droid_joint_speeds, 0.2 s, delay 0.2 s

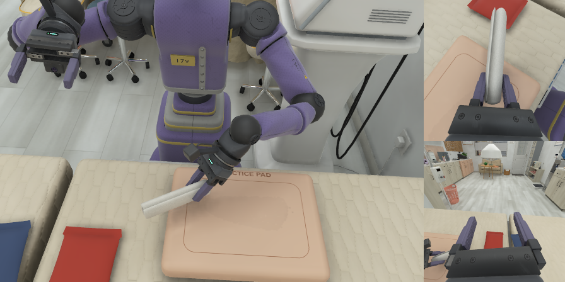R joints 75 71 -24 137 42 -70 -135, 442 -211 1002, 99 9 -7, 10 -98 14, 68. L joints 63 38 -52 109 -119 65 -9, 456 32 715, 39 -55 -74, -88 -47 -11, 27. Torso joints 135. Camera 839 58 1337, -65 1 -76, -4 100 4

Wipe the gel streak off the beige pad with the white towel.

[0.00, 0.00, 0.00, 0.00, 0.00, 0.00, 0.00, 0.00, 0.35, -0.77, -0.26, -0.83, 0.26, 0.02, -0.76, 0.74, 0.000]
